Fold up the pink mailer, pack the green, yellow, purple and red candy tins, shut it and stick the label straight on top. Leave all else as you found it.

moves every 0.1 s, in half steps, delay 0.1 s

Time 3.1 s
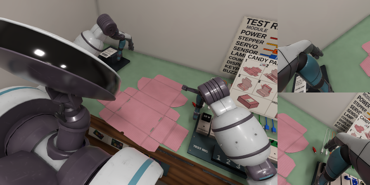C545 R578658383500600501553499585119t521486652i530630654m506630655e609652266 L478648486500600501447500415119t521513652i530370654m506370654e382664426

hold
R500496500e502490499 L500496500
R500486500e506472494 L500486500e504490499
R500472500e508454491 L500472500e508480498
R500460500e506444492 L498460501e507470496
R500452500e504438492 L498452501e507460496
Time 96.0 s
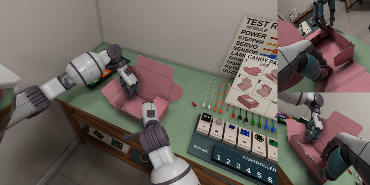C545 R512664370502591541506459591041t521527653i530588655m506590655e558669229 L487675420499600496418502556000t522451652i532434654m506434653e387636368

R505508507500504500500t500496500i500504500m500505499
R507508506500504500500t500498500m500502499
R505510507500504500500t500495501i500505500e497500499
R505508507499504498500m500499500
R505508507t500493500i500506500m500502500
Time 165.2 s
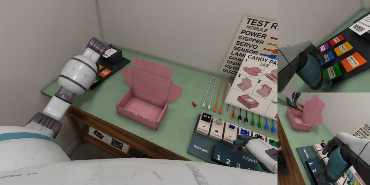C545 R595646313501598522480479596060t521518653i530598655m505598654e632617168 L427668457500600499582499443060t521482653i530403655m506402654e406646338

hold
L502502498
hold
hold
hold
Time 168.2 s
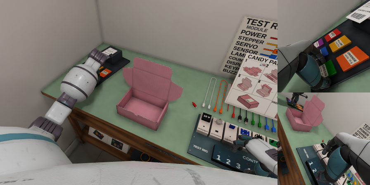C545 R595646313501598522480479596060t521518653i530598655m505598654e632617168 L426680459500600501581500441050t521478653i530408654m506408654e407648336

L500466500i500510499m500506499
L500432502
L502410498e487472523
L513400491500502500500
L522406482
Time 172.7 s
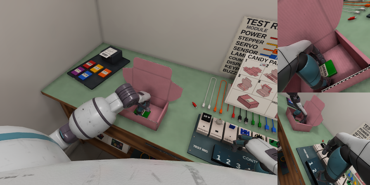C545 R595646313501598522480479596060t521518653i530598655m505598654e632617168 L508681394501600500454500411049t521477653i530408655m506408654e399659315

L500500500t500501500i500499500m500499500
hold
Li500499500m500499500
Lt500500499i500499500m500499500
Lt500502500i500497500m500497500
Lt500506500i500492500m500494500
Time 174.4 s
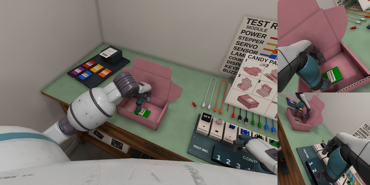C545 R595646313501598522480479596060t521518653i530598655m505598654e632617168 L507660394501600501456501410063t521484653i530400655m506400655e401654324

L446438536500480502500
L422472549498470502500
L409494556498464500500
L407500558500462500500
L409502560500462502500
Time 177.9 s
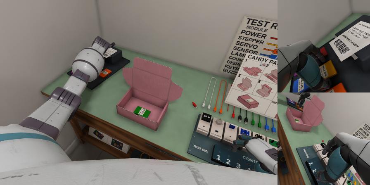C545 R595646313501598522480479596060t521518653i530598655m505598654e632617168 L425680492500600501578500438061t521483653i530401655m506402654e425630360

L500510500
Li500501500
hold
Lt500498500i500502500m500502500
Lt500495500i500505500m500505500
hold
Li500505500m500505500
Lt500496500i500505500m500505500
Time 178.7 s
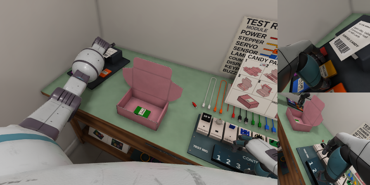C545 R595646313501598522480479596060t521518653i530598655m505598654e632617168 L425680492500600501578501438055t521480653i530403655m506406654e425630360

Lt500496500i500506500m500505500
Lt500501500m500499500
Li500506500
Li500506500
Li500506500
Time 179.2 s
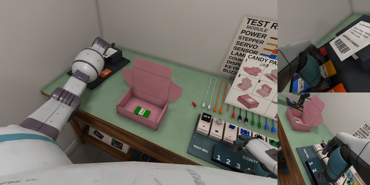C545 R595646313501598522480479596060t521518653i530598655m505598654e632617168 L425680492500600501579501438053t521481653i530408655m506407655e425630360

L502510498498500500500t500499500i500507499
Lt501495500i500504499m500502500
Lt501488499i500507498m500504499
Lt501482498i500510498m500506499
L502506500i500512498
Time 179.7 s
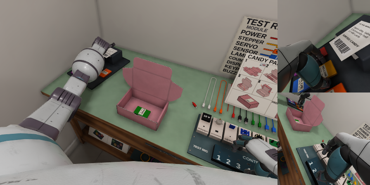C545 R595646313501598522480479596060t521518653i530598655m505598654e632617168 L425680492500600501579501438050t521480653i530410655m506409654e425630360

L502488500t502482497i499512498m500505499
L502464500i499513498e489488505
L500428500
L502402496
L512394485
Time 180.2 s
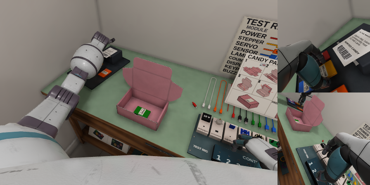C545 R595646313501598522480479596060t521518653i530598655m505598654e632617168 L426667491500600501579501438049t521479653i530410655m505409654e422627361

L524402470498504500500
L536430446498512500500
L547458425498522500500
L553482409498528500500e447544450
L553492405498532500500
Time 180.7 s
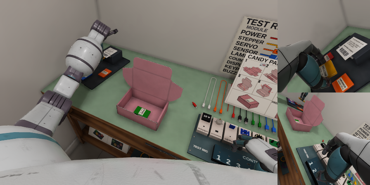C545 R595646313501598522480479596060t521518653i530598655m505598654e632617168 L437650475499600502569502427049t521479653i530410655m505409654e413634353

L553498405496534500500
L553500405496534498500
L555500406496534498500
L555502406496534500500e463526454
L555500406496534500500e465522456
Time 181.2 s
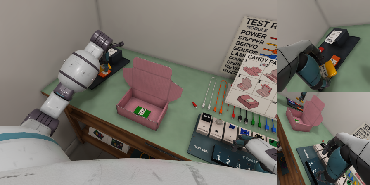C545 R595646313501598522480479596060t521518653i530598655m505598654e632617168 L452649449499600502542502409049t521479653i530410655m505409654e401643338

L555500406496534498500e471522456
L555500406496534498500
L557500406498534498500
L563500411498534500500
L570502415496536500500
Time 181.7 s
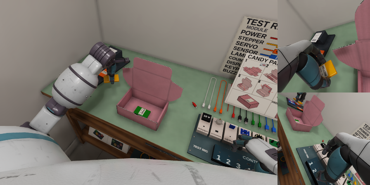C545 R595646313501598522480479596060t521518653i530598655m505598654e632617168 L467649424499600502511502401049t521479653i530410655m505409654e394649327

L577500422496536498500
L583500429498536498500e504506496
L590500436498538500500
L591500440498538500500t501483497
L593500442498538498500
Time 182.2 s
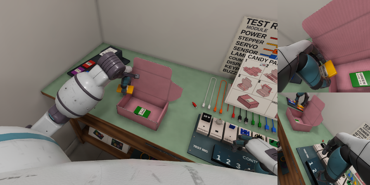C545 R595646313501598522480479596060t521518653i530598655m505598654e632617168 L490649405499600502477501403049t521479653i530410655m505409654e397650327

L593506442498536498500
L578528453498530498500
L556554464498522498500
L531572479498514498500
L511574493
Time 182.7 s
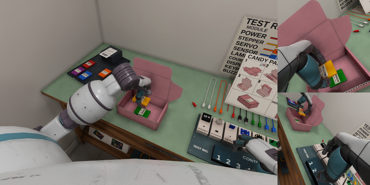C545 R595646313501598522480479596060t521518653i530598655m505598654e632617168 L508660394499600501454500411049t521479653i530410655m505409654e401654326

L500550500
L500518500
hold
hold
L500522500
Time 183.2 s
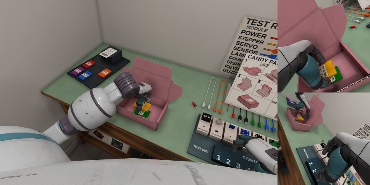C545 R595646313501598522480479596060t521518653i530598655m505598654e632617168 L508666394500600501454501411049t521479653i530410655m505409654e400656322

L500542500
L500550498
L502542500
L500534500
L500522500
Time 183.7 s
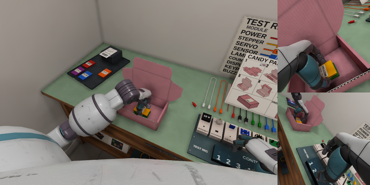C545 R595646313501598522480479596060t521518653i530598655m505598654e632617168 L508677394500600500454500411049t521479653i530410655m505409654e399658318

L500512500
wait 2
Lt500487498i500510498m500504499
Lt500496500i500503500m500501500
Lt500501500i500499500m500499500
hold
Li500499500m500499500
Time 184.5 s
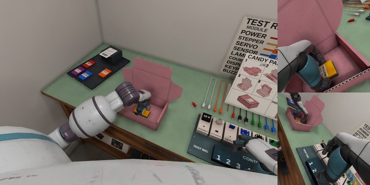C545 R595646313501598522480479596060t521518653i530598655m505598654e632617168 L508678394500600501454501411052t521481653i530408655m505408655e399659317

Lt500501500i500499500m500499500
Lt500503500i500497500m500497500
Lt500507500i500491500m500492500
Lt501505500
Lt501502500i500495500
L500496500t501498500
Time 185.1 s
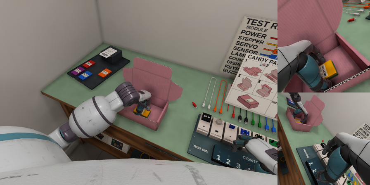C545 R595646313501598522480479596060t521518653i530598655m505598654e632617168 L508679394500600501454501411066t521486653i530400655m505400655e399659317

L500474500
L500448500
L502420500
L498404504498498500500t500498500i500501499m501502500
L480404514498492500500t500497500m501501500
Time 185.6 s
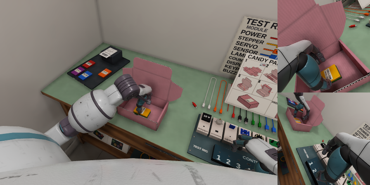C545 R595646313501598522480479596060t521518653i530598655m505598654e632617168 L508662394500600501454501411064t522484653i530400655m505400655e401655323

L459418527500486500500t500492500i500505500m500503500
L433450543500478500500t500499500i500501500m500501500
L413482553500472502500t500494500i500504500m500503500
L407500556498470502500t500503500i500499500m500501500
L407500560500468500500m500500499
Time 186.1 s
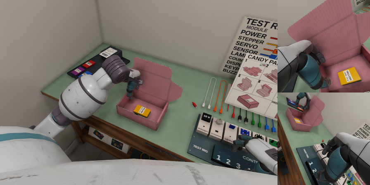C545 R595646313501598522480479596060t521518653i530598655m505598654e632617168 L490651405501600500474500403054t522478653i530404654m506403655e396651326

L409502560502468502500m500499500
L411502560502468502500e476486495
L410502562500468502500
L410502566500468502500
L414504569502468502500
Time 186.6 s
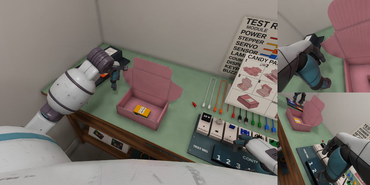C545 R595646313501598522480479596060t521518653i530598655m505598654e632617168 L465651422501600500504500400059t522482653i530402655m506402655e390648324

L417502571502466502500
L417502571502466502500
L417500573502468502500
L417502571502468502500
L417502571502468502500e503476529
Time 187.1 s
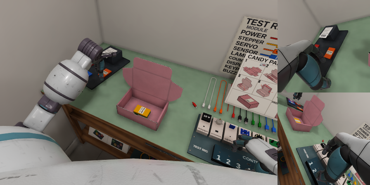C545 R595646313501598522480479596060t521518653i530598655m505598654e632617168 L442651442501600500534500406059t522482653i530402655m506402655e392645329

L417502571502468502500e502474532
L419502573502466502500e508474535
L419504573502466502500
L419500573502468502500
L417502571502468502500
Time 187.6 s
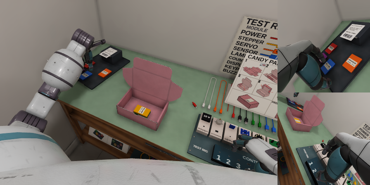C545 R595646313501598522480479596060t521518653i530598655m505598654e632617168 L420651461501600499561499421059t522482653i530402655m506402655e394638339

L417502571502468502500
L421514572502470504500
L426528568504472504500
L440552553504480502500
L454574537502488502500
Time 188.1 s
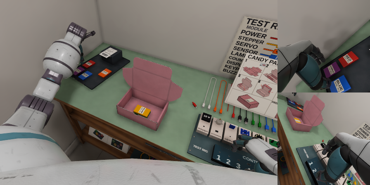C545 R595646313501598522480479596060t521518653i530598655m505598654e632617168 L399657479501600499579499439059t522482653i530402655m506402655e401629351

L469586525
L480582518e506510497
L489552509e499508494
Le498504496
hold
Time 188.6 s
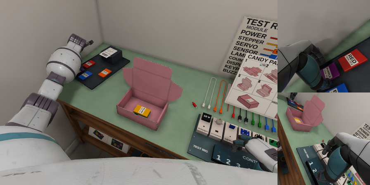C545 R595646313501598522480479596060t521518653i530598655m505598654e632617168 L394673483500600500581500441059t522482653i530402655m506402655e404630352

hold
hold
hold
L502520502502502500500t500498500i500501500m500501500
L504534502502504500500t500493500i500504500m500502500
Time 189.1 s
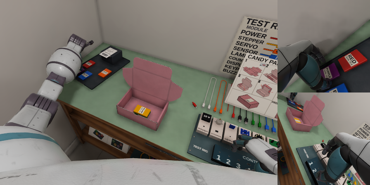C545 R595646313501598522480479596060t521518653i530598655m505598654e632617168 L394674483500600501580501441059t522482653i530402655m506402655e404631351

L504536500500504500500t500498500i500501500m500501500
L502524500t500494500i500504500m500503500
L502520498t500502500i500499500m500501500
L502516498t500502500
L500514498t500503500i500499500m500498500
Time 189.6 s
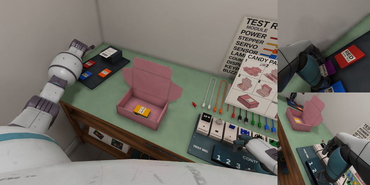C545 R595646313501598522480479596060t521518653i530598655m505598654e632617168 L395680483499600501579501439053t522478653i530404655m506406654e405632350

Lt500503500
L500512500
Lm500497501
Lt499503500
L500510500t499503501
L500508500t499500501i500502500m500498501
Lt500496500i500505500
Lt500495500
Lt500499500i500501500m500500501
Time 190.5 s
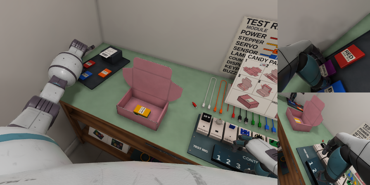C545 R595646313501598522480479596060t521518653i530598655m505598654e632617168 L395680483500600501579501439052t522479654i530407655m506405654e405632350

Lt500493499i500503499m500502500
Lt501486498i500507499m500504499
L500504500t501482497i500510498m500505499
L500488500500500500500
L500464500t501483497i500511498m500506499
L500428500
L504406498
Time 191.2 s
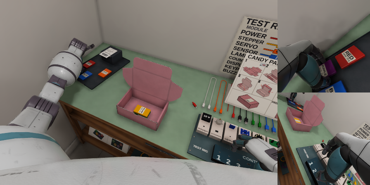C545 R595646313501598522480479596060t521518653i530598655m505598654e632617169 L395675483500600501579500439049t521476653i530407654m506407654e403631351

L513398491
L527406479500502500500
L545428463498510500500e478502485
L562452449498518500500e473516473
L572476438498524500500
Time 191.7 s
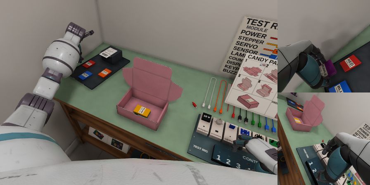C545 R595646313501598522480479596060t521518653i530598655m505598654e632617168 L403652477500600501576501435049t521476653i530407654m506407654e398630348

L576492432498528498500
L578500432496530498500
L576502432496532500500
L576502432498532500500
L578502430498530498500e486524464
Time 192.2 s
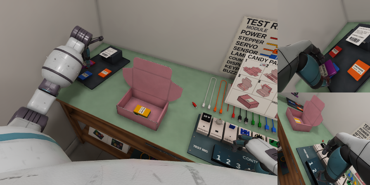C545 R595646313501598522480479596060t521518653i530598655m505598654e632617168 L423650459499600502556502417049t521476653i530407654m506407654e393640336

L578500430498530498500
L578500432496532498500
L578502432496532498500
L578500432498530498500
L580500433498530498500
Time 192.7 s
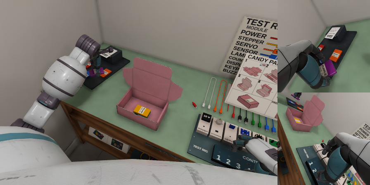C545 R595646313501598522480479596060t521518653i530598655m505598654e632617168 L445649440500600501530501405049t521476653i530407654m506407654e391646328

L580502433498530500500e496510483
L580502433498532500500
L580500433498532498500
L582500435498530498500
L584500437498530498500
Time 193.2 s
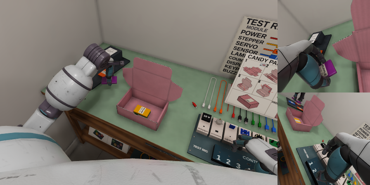C545 R595646313501598522480479596060t521518653i530598655m505598654e632617168 L466650422500600501501501400049t521476653i530407654m506407654e391649325

L587500442498530498500
L587500444498530498500
L589500444498530498500
L589502444498530498500
L589502446498530500500
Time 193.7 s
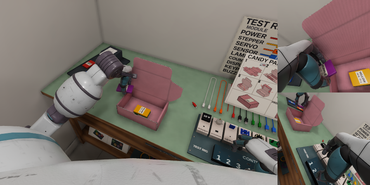C545 R595646313501598522480479596060t521518653i530598655m505598654e632617168 L490649406500600501474501404049t521476653i530407654m506407654e397651327

L585508447498528500500
L569530458498524498500
L550556469498518498500
L526572483
L507572495
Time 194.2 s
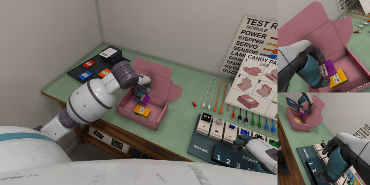C545 R595646313501598522480479596060t521518653i530598655m505598654e632617168 L508658394500600500454500411049t521476653i530407654m506407654e402655325

L500548498
hold
hold
hold
L500526500
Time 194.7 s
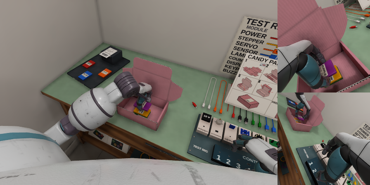C545 R595646313501598522480479596060t521518653i530598655m505598654e632617168 L508666394500600500454500411049t521476653i530407654m506407654e401656322

L498550500
L498548498
L500530500
L500516500
hold
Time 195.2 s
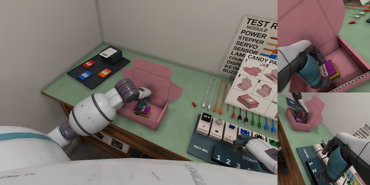C545 R595646313501598522480479596060t521518653i530598655m505598654e632617168 L508675394500600500454500411049t521476653i530407654m506407654e400658318

hold
hold
L500500500
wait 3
L500500500
Lt502483497m500506498
hold
hold
Lt502484498i499510499
Lt501492499i500505499m500503499
